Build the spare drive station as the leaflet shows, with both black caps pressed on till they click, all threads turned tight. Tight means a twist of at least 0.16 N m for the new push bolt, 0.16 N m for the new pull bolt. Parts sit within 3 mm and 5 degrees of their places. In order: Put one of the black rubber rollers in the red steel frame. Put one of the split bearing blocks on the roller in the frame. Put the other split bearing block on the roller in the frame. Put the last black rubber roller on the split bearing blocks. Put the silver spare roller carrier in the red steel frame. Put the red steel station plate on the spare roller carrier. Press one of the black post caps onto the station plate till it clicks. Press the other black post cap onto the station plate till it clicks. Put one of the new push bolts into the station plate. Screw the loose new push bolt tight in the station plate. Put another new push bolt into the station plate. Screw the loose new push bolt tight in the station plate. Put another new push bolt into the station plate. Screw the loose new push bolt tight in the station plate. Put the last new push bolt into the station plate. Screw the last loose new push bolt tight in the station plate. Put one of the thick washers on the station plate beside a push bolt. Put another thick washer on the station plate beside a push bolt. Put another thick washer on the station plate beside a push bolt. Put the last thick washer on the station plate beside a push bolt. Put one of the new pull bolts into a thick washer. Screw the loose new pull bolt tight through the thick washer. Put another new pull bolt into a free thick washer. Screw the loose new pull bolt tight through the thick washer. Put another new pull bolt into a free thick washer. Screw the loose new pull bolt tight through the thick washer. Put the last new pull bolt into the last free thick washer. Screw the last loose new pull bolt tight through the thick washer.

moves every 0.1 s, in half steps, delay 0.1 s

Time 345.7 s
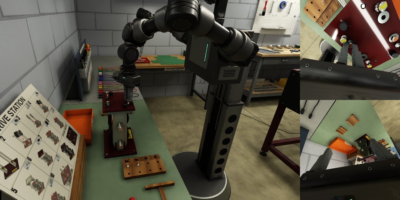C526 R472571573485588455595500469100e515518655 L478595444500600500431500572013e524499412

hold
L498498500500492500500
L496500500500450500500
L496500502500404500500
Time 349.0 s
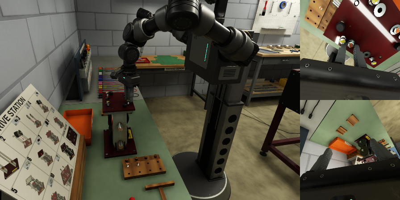C526 R472571573485588455595500469100e515518655 L478595444500600500438500578020e525498412

L498502502500452500500
L496500502500406500500
L494500502500376500500
L494500502500366500500
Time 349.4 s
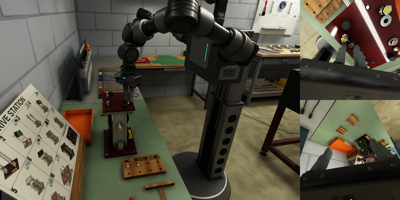C526 R472571573485588455595500469100e515518655 L478596444500600500419500558020e524500411

L494500502500368500500e494524494
L494500500500368500500
L494500498500368500500
L496500496500366498500e496512498
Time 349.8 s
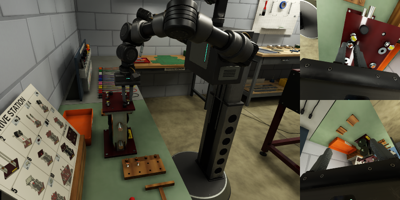C526 R472571573485588455595500469100e515518655 L476595444500600500406500465020e523505410

L496500494500366498500e498502502
L496500494500374500500e500496502
L498500498500414500500
L500498498500462500488
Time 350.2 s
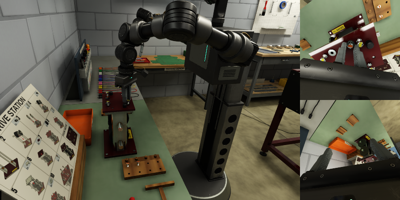C526 R472571573485588455595500469100e515518655 L475596444500600500456500410020e523507409

L500500500
hold
L500500500
L500500500500508500500
L502500502500548500500
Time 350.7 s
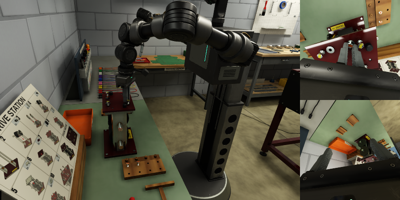C526 R472571573485588455595500469100e515518655 L475595443500600500472500404012e523507409

L504500504500594500500e504480508
L504500504500624500500
L506500504500632500500e503470516
L506500504500632500500
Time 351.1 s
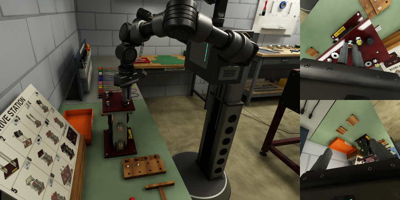C526 R472571573485588455595500469100e515518655 L476595444500600500437500422012e523504410

L508500502500632500500
L508500500500634500500
L508500500502634500500e506488500
L508500498500634500500e504500494
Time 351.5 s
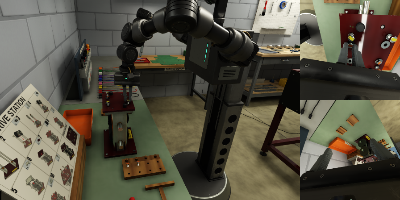C526 R472571573485588455595500469100e515518655 L477596444500600500400500508012e524500413

L506500496500624500510e502502494
L506500498500586500508
hold
L502500500
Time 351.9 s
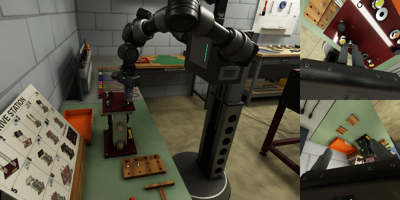C526 R472571573485588455595500469100e515518655 L478596444500600500435500576014e525499412

L498500500500492500500
L496500500500450500500
L496500502500406500500
L494500502500374500500
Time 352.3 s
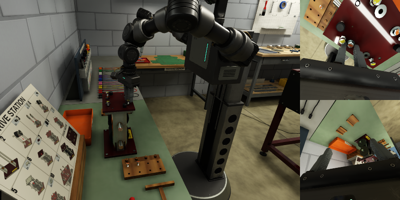C526 R472571573485588455595500469100e515518655 L478596444500600500435500576020e524500412

L494500502500370500500e494524492
L494500502500366500500
L494500500500368500500
L494500498500366500500e496520494
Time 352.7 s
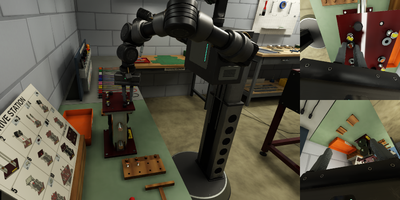C526 R472571573485588455595500469100e515518655 L477596444500600500400500497020e523505410

L494500496500368498500e498504500
L496500494500368500500e500500500
L498500496500374500500e500496502
L500500496500414500500
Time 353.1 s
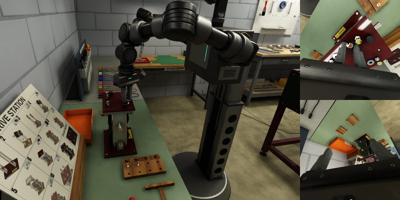C526 R472571573485588455595500469100e515518655 L475596444500600500430500429020e523507409

L500498498500462500488
hold
L500500500500500500500
hold
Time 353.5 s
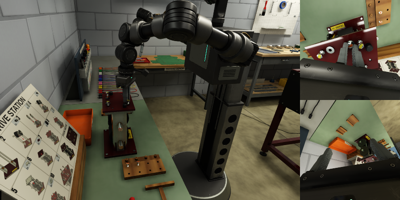C526 R472571573485588455595500469100e515518655 L475596443500600500472500404013e523507409

L500500500500508500500
L500500502500548500500e502484508
L502500504500594500500
L504500506500626500500
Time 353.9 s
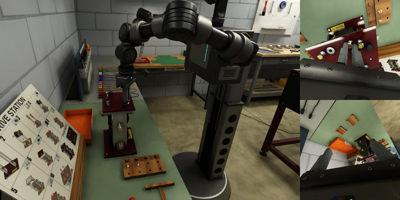C526 R472571573485588455595500469100e515518655 L475596443500600500463500407012e523506410

L506500504500634500500
L506500504500634500500e506472514
L508500502500632500500
L508500502500632500500e504484506
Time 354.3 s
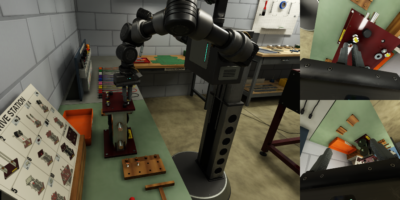C526 R472571573485588455595500469100e515518655 L476596444500600500410500456012e524501412

L508500500500632500500e504492500
L508500498500632500500e502500494
L508500498502626500510e504498494
L506500498500584500508
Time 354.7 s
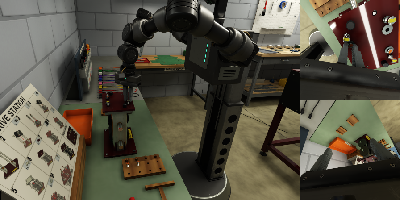C526 R472571573485588455595500469100e515518655 L477596444500600500413500550012e524499413

L504500500500538500500
L500498500500508500500
L500500500500494500500
L498500500500452500500
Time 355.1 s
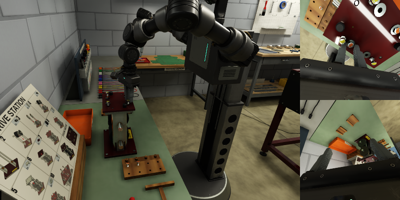C526 R472571573485588455595500469100e515518655 L478596444500600500438500578020e525498412

L496500502500406500500
L494500502500374500500
L494500502500366500500e492526492
L494500502500368498500
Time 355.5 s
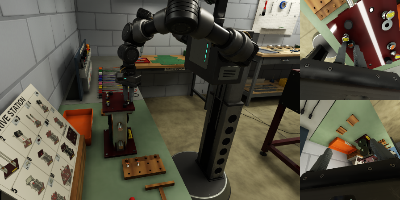C526 R472571573485588455595500469100e515518655 L477596444500600500408500539020e524502411

L494500500500366500500
L494500498500366500500e494524494
L494500496500368500500e498510498
L494500494500366500500e500502500
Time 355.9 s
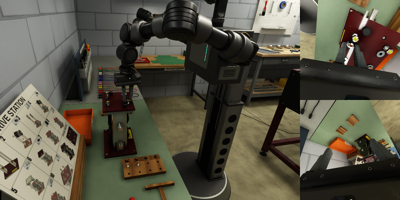C526 R472571573485588455595500469100e515518655 L476596444500600500411500455020e523507409

L496500494500376500500e500500500
L498500496500416500500
L500500498500460500488
hold
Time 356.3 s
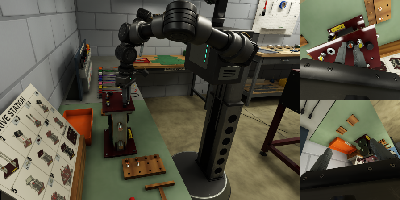C526 R472571573485588455595500469100e515518655 L475596443500600500468500405020e523507409

hold
hold
hold
hold
L502500502500550500500
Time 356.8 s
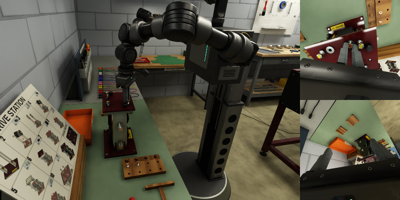C526 R472571573485588455595500469100e515518655 L475596443500600500472500404012e523507409

L504500504500598500500e502478512
L506500506500630500500
L506500504500630500500
L506500504500632500500e504474514
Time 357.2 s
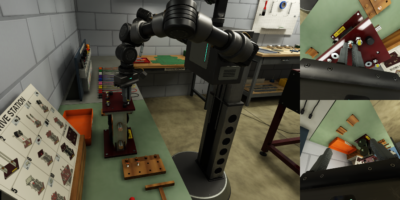C526 R472571573485588455595500469100e515518655 L476596444500600500429500430012e523504410

L508500502500634500500
L508500500500634500500
L508500500500632500500e504490500
L508500498500632500500e502502494
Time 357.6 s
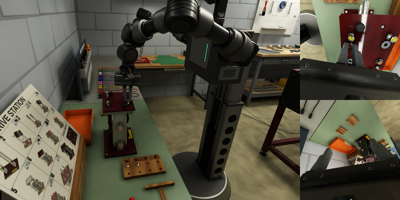C526 R472571573485588455595500469100e515518655 L477596444500600500400500498012e524500413

L506500496500626500510e502502494
L506500498500586500508
L504500498500538500500
hold
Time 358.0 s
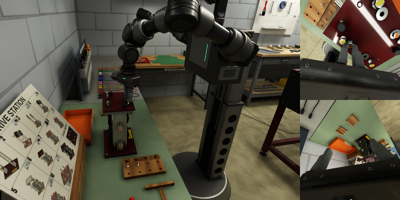C526 R472571573485588455595500469100e515518655 L478596444500600500431500573012e524499412

L498498500500492500500
L496500502500452500500
L496500504500406500500
L494500502500374500500
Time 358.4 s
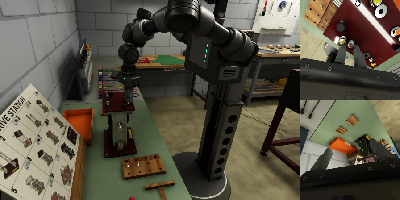C526 R472571573485588455595500469100e515518655 L478596444500600500435500576020e524500412

L494500502500368500500e494524492
L494500500500368500500
L494500500500366500500
L494500498500366500500e496522492
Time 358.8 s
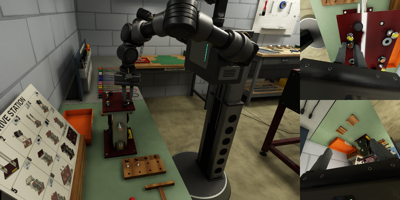C526 R472571573485588455595500469100e515518655 L477596444500600500400500497020e523505410

L496500496500368498500e498506500
L496500494500366500500e500500500
L496500494500374500500e500494504
L498500498500416500500
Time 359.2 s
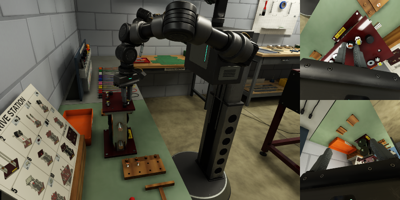C526 R472571573485588455595500469100e515518655 L476596444500600500438500421020e523507409

L500498498500462500488
L500500500
hold
L500500500
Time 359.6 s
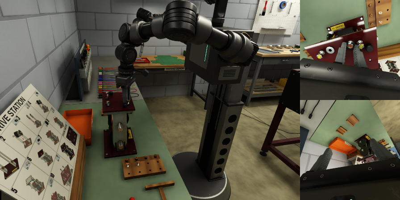C526 R472571573485588455595500469100e515518655 L475596443500600500472500404018e523507409

hold
hold
L500500500500508500500
L502500502500548500500
L504500504500594500500e502478512
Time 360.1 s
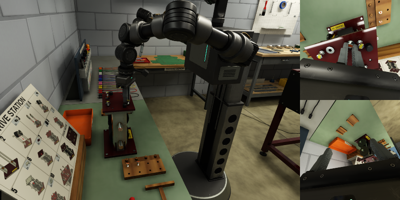C526 R472571573485588455595500469100e515518655 L475596443500600500471500404012e523507409

L504500506500626500500
L506500504500632500500
L506500504500632500500e506474512
L508500502500634500500
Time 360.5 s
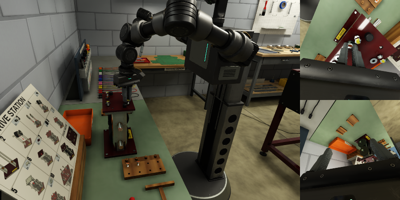C526 R472571573485588455595500469100e515518655 L476596444500600500416500446012e523503411

L508500500500634500500e504486504
L508500500500632500500
L508500498500632500500e502500494
L506500496500624500510e504496496
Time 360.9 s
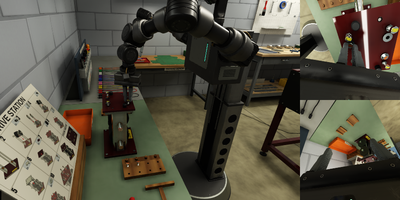C526 R472571573485588455595500469100e515518655 L477596444500600500402500520012e524499412

L506500498500584500508
L504500500500538500500
hold
L498500500500492500500
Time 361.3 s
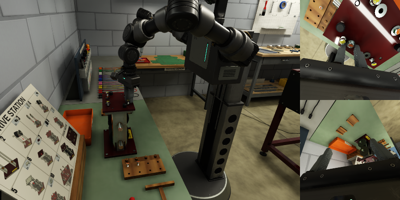C526 R472571573485588455595500469100e515518655 L478596444500600500437500578020e525499412

L496500500500452500500
L496500502500406500500
L494500502500374500500
L494500502500368500500e494524492
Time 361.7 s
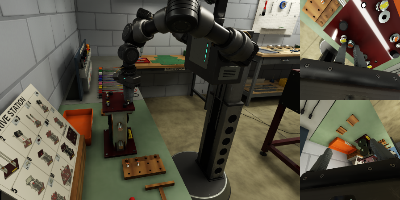C526 R472571573485588455595500469100e515518655 L478596444500600500425500566020e524501411

L494500500500368500500
L494500500500368500500
L494500498500366500500
L494500496500366498500e496512498
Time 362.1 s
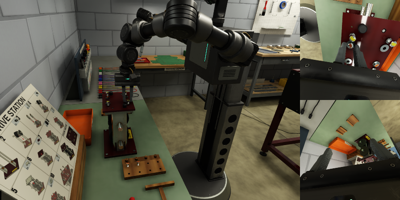C526 R472571573485588455595500469100e515518655 L476596444500600500403500476020e523506410

L496500494500366500500e500500500
L496500496500374500500e500496502
L500500498500414500500
L500498498500462500488
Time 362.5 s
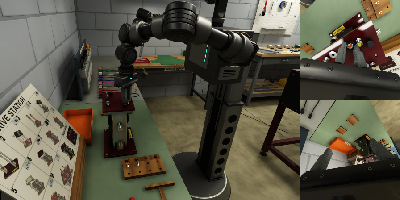C526 R472571573485588455595500469100e515518655 L475596444500600500456500410020e523507409

L500500498500492500500
hold
L500500500
L500500500500508500500
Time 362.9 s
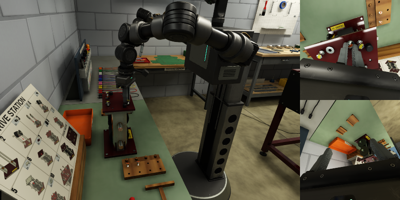C526 R472571573485588455595500469100e515518655 L475596443500600500472500404012e523508409

L502500502500550500500
L504500504500596500500e504478510
L504500506500624500500
L506500504500632500500
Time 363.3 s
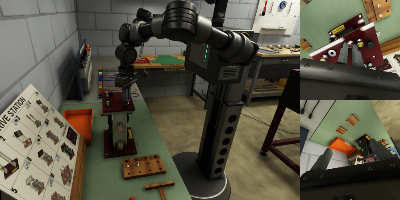C526 R472571573485588455595500469100e515518655 L475596444500600500446500416012e523506410

L506500504500632500500e506472512
L508500502500632500500
L508500500500634500500e504482506
L508500500500632500500e504492500
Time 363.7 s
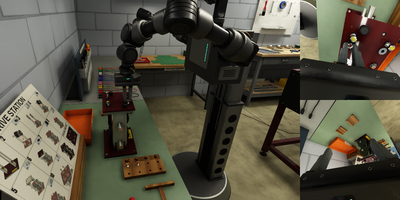C526 R472571573485588455595500469100e515518655 L476596444500600500403500476012e524501412

L508500498500632500500e504496496
L506500496500624500510e504498496
L506500498500586500508
L504500500500538500500
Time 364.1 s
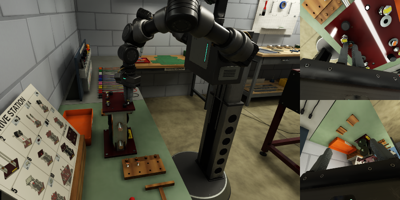C526 R472571573485588455595500469100e515518655 L478596444500600500425500567012e524499412

hold
L498500498500492500500
L496500500500452500500
L496500502500406500500
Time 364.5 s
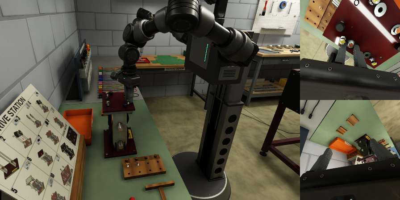C526 R472571573485588455595500469100e515518655 L478596444500600500437500577020e525499412

L496500504500376500500
L494502502500366498500e492526492
L494500500500368498500
L492500500500368500500
